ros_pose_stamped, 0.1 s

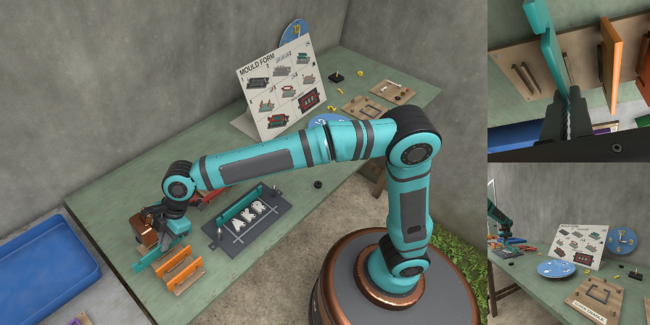R 525 659 55, -1 42 -91, -100 -2 0, 5. Camera 16 838 910, 50 -48 -72, -68 -73 1
pose: {position: {x: 0.5245, y: 0.6589, z: 0.0554}, orientation: {x: -0.699, y: 0.682, z: 0.152, w: 0.151}}
gripper: {position: 0.0053}

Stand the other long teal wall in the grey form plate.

pose: {position: {x: 0.5123, y: 0.6270, z: 0.0905}, orientation: {x: -0.698, y: 0.684, z: 0.132, w: 0.165}}
gripper: {position: 0.0004}
